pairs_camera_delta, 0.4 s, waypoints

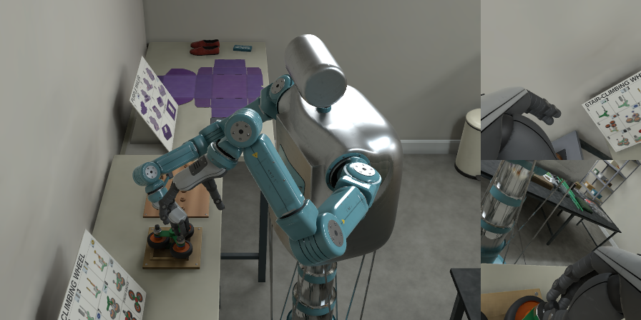R -192 234 1991, 6 81 59, 70 38 -60, 6, tips 15 35 124, 24 58 125, 6 55 125. L -99 105 1317, 0 82 58, 96 -16 24, 96, tips 15 12 123, 21 -106 124, 4 -106 125. Base. Camera 1437, 0 -82 -58

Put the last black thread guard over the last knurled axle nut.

R: position x=+0 y=+3 z=+2 rotation rx=+0.0 ry=+0.0 rz=+0.1 grip=-6 thumb thumb_x=+1 thumb_y=+9 thumb_z=-3 index index_x=-2 index_y=-7 index_z=-2 middle middle_x=+0 middle_y=-3 middle_z=-1 | L: position x=+0 y=+0 z=+0 | base forward=+0 left=+0 turn_left=+0.0
